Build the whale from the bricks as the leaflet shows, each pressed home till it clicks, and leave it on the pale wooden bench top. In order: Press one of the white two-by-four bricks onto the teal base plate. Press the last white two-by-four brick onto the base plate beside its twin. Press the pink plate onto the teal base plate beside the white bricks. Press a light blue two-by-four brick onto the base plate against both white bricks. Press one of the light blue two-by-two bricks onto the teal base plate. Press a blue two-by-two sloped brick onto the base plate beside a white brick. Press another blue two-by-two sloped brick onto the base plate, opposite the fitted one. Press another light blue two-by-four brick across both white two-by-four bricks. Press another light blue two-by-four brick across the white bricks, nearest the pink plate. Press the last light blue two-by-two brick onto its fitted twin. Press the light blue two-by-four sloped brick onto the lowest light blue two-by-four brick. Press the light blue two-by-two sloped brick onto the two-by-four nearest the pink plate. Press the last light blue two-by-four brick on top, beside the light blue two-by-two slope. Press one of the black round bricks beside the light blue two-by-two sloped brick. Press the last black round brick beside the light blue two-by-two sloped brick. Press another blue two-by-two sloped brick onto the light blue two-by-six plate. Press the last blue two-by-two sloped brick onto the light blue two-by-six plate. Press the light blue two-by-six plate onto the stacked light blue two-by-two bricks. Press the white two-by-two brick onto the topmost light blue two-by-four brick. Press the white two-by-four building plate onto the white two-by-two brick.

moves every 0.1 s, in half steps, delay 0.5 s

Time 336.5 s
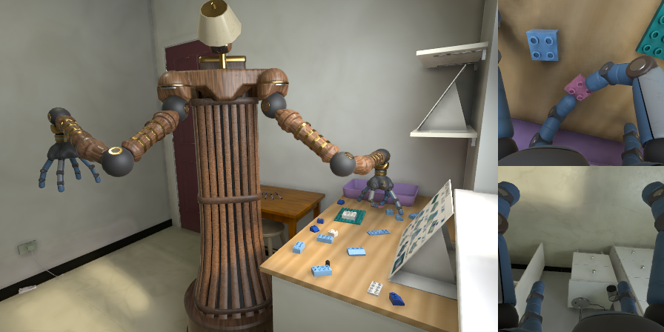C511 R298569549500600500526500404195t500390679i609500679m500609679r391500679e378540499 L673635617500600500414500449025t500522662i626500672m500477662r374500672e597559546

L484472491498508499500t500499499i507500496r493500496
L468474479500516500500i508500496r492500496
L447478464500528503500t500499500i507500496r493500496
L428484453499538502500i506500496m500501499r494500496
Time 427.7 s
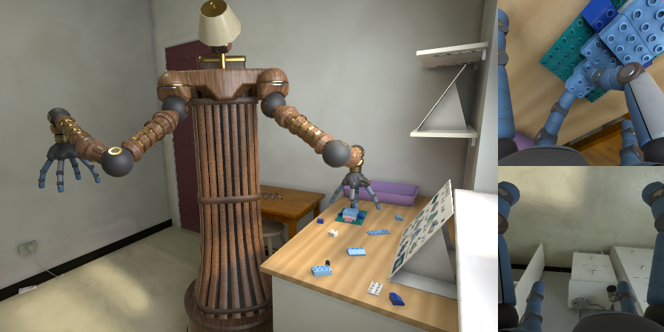C511 R298569549500600500526500404195t500390679i609500679m500609679r391500679e378540499 L636628609500600500449500414029t500523678i621500676m500475678r379500675e583543522

L496474492500504500500t500503501i510500494m500498501r490500494
L494474481500508500500t500506501i515500491m500495501r486500491
L486478461500512500500t500512501i515500490m500490501r485500490e465480470
L477482439499516502500t500516501i512500491m500485501r487500490
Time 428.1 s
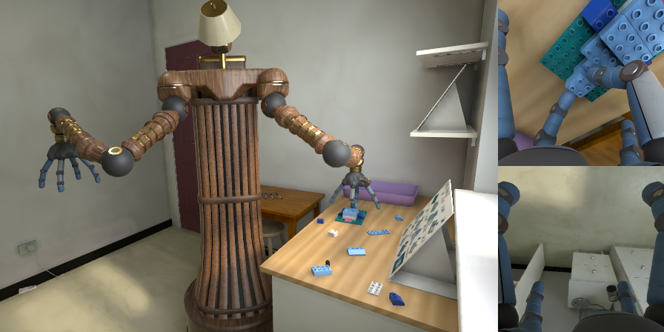C511 R298569549500600500526500404195t500390679i609500679m500609679r391500679e378539499 L636626609500600500449500414034t500526677i621500676m500472677r379500675e583543522

L470488415499524502500t500515501m500485501r488500491
L465494398500528500500i507500494r491500493
L462498392500530500500e386482450
L461502390500532500500r498500498e387478458
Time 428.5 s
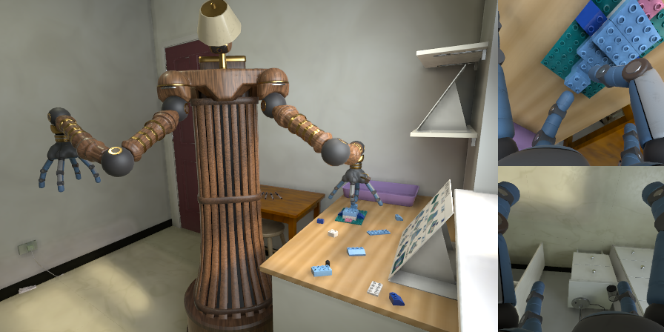C511 R298569549500600500526500404195t500390679i609500679m500609679r391500679e378539499 L634621602500600500443500418049t500535678i635500667m500466678r365500667e579540518

L461504390499532502500e390478468
L461506390499532502500e389480477
L462508389499532502500r498500498e391482483
L462510389499530502500r497500497e398486491
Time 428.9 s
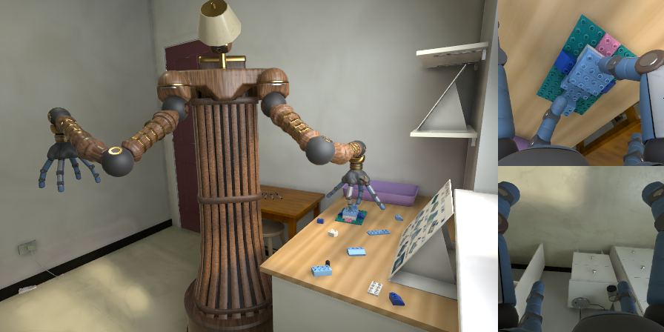C511 R298569548500600500526500404195t500390679i609500679m500609679r391500679e378540499 L627620583500600500428501430074t500547679i635500666m500454679r355500658e557536507

L462510389497530500500e405484496
L462510389497532500500e411484500
L463510390500532500500e420486504
L463512390500532500500e428490507
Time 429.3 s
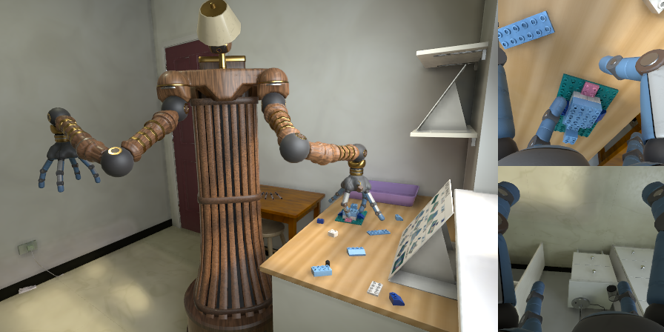C511 R298569549500600500526500404195t500390679i609500679m500609679r391500679e378539499 L618621558500600501413500450074t500547679i636500666m500453679r356500660e533532502

L463512390497532500500e437492509
L465512394497530500500e449496510
L469512409499526502500e460496508
L475510428500520500500e473500507
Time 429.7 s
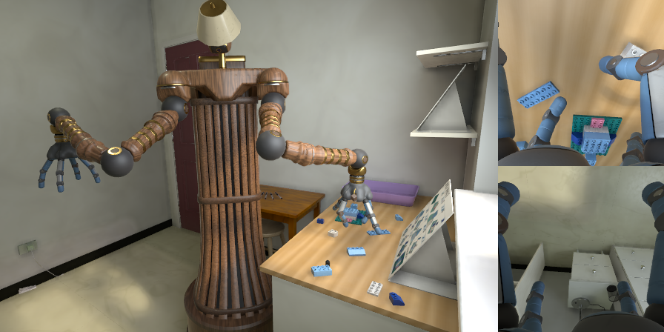C511 R298569549500600500526500404195t500390679i609500679m500609679r391500679e378539499 L609624533500600501404500472074t500547679i636500666m500453679r357500660e513529502

L485508452498514499500e482500504
L491506471497508500500e490502503
L497504488e499502502
hold
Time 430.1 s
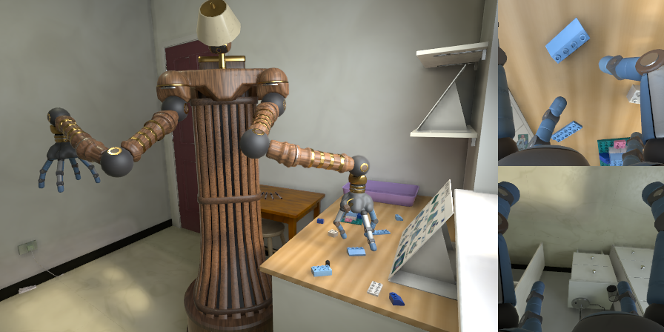C511 R298569548500600500526500404195t500390679i609500679m500609679r391500679e378539499 L600626509500600501400500495074t500547679i636500666m500453679r357500660e501528504

hold
hold
hold
hold
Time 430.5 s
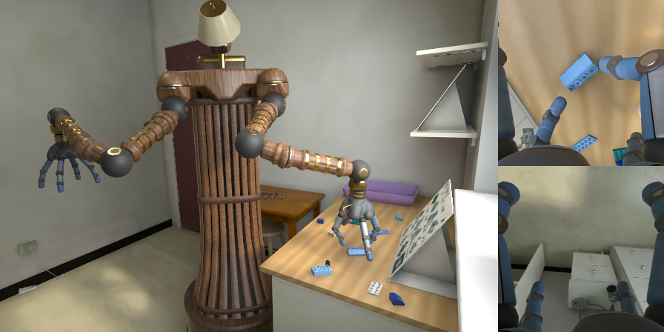C511 R298569549500600500526500404195t500390679i609500679m500609679r391500679e378539499 L597628501500600500400500502074t500547679i636500666m500453679r357500660e498528505

L503500502
hold
L503500502
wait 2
L502508501500502500500
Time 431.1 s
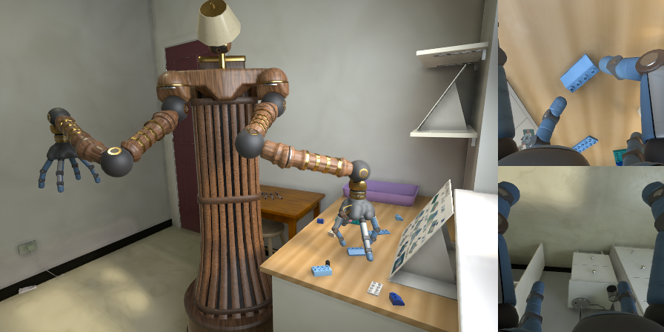C511 R298569549500600500526500404195t500390679i609500679m500609679r391500679e378539499 L598628502500600500400500502074t500547679i636500666m500453679r357500660e498528505

L503518502
L503522502
L502520501
L500516503
L500512503
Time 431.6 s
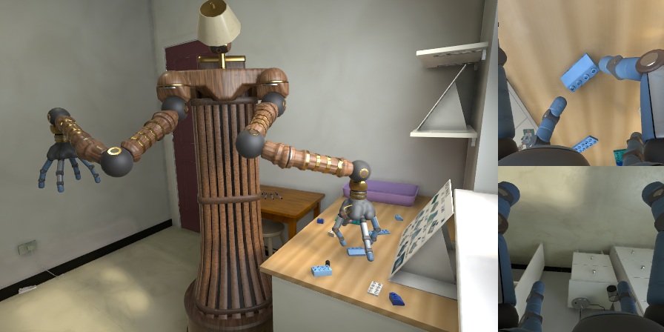C511 R298569549500600500526500404195t500390679i609500679m500609679r391500679e378539499 L598629502500600500400500503074t500547679i636500666m500453679r357500660e499529505

hold
L502502501
Lt500497500i510500491m500504500r497500497
Lt500495500m500506500
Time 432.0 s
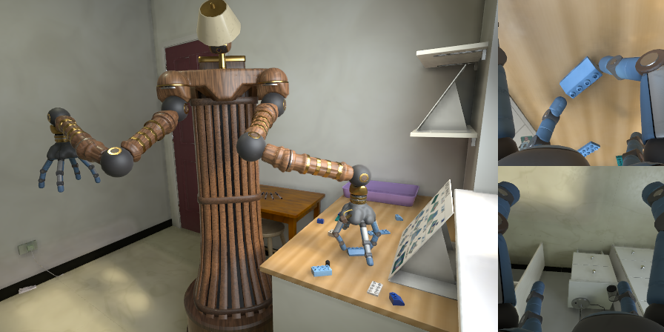C511 R298569548500600500526500404195t500390679i609500679m500609679r391500679e378539499 L598633502500600500400500502074t500547679i636500666m500453679r357500660e499531506

Lt500495500
Lt500495500m500506500r497500497
Lt500495500m500506500
Lt500495500m500506500
Lt500496498i506500495m500508497r497500497
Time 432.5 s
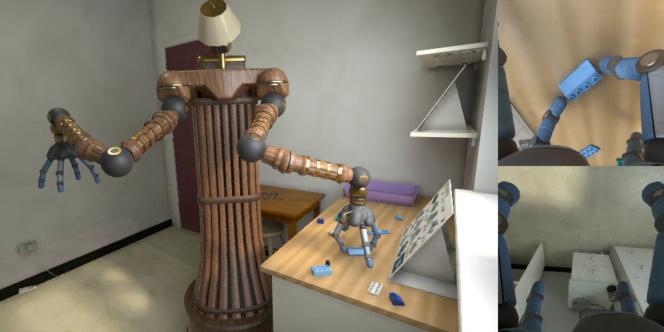C511 R298569549500600500526500404195t500390679i609500679m500609679r391500679e378539499 L598634502500600500400500503069t500544679i639500664m500456679r357500660e500532506

Lt500487494i502500498m500521490r500500499
Lt500478489i498500502m500533483r504500503
Lt500476488i492500506m500534482r506500505
Lt500475488i492500506r506500504
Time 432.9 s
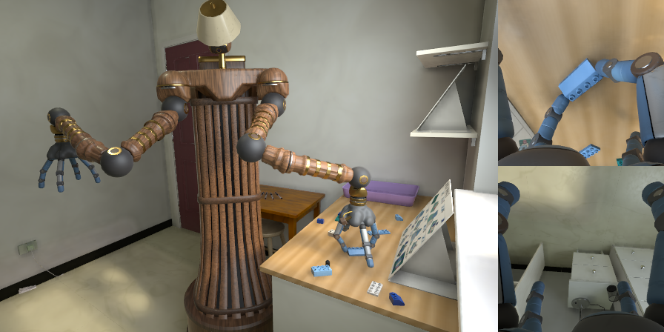C511 R298569549500600500526500404195t500390679i609500679m500609679r391500679e378539499 L598634502500600500400500503060t500540679i640500663m500460680r358500661e500532506

Lt500476489i492500506r504500503
Li492500505r504500502
Li492500505r505500503
Li492500505
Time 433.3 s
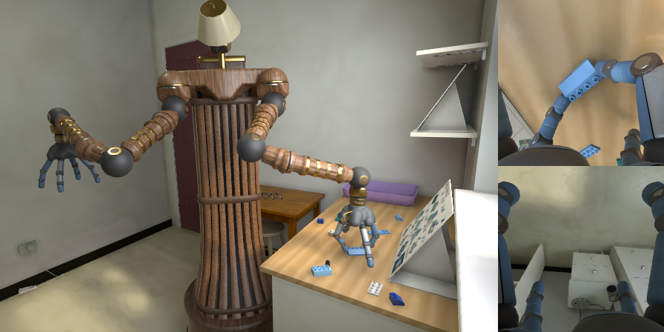C511 R298569549500600500526500404195t500390679i609500679m500609679r391500679e378539499 L598634502500600500400500503057t500539678i639500663m500462678r365500667e500532506

L502498501i492500505r506500504
L500490503
L501480506500498500500
L505476513500490500500
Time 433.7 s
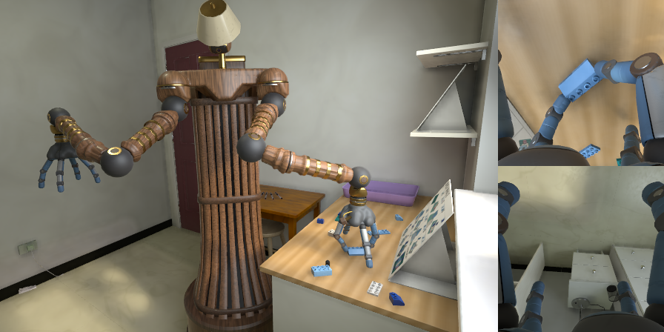C511 R298569549500600500526500404195t500390679i609500679m500609679r391500679e378539499 L598634502500600500400500503057t500539678i628500671m500462678r371500671e500532506

L510474527500480500500r499500499e510478490
L516476546500468500500e518472486
L520478561500454500500e525476486
L527480576500442500500r502500501e535480486
